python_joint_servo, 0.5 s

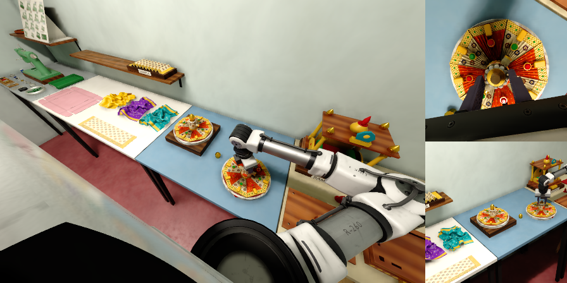R joints 48 93 -96 133 75 -95 -49, 619 57 897, 20 -22 -95, -72 -69 1, 42. Torso joints 659. Base. Camera 240 37 1449, 59 31 -74, 47 -88 0
arm.servo_j([0.846, 1.619, -1.684, 2.321, 1.304, -1.659, -0.855])
arm.gripper.move(0.042)
torso.move(0.659)
base.move(0.000, 0.000, 0.000)

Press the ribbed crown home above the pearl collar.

arm.servo_j([0.847, 1.625, -1.670, 2.323, 1.318, -1.666, -0.857])
arm.gripper.move(0.053)
